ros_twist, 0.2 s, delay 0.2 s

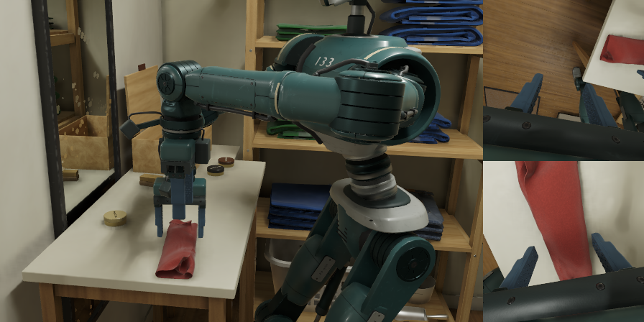R 421 19 53, 1 -1 -100, 98 -20 1, 80. L 441 258 217, 0 -1 -100, -30 -95 1, 60. Base. Camera 527 1046 542, -22 -93 -30, -97 22 2

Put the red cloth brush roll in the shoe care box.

right_twist: {linear: {x: 0.003, y: -0.002, z: -0.018}, angular: {x: 0.00, y: 0.00, z: 0.03}}
right_gripper: {position: 0.099}
left_twist: {linear: {x: 0.000, y: 0.000, z: 0.000}, angular: {x: 0.00, y: 0.00, z: 0.00}}
left_gripper: {position: 0.060}
cmd_vel: {linear: {x: 0.000, y: 0.000}, angular: {z: 0.00}}
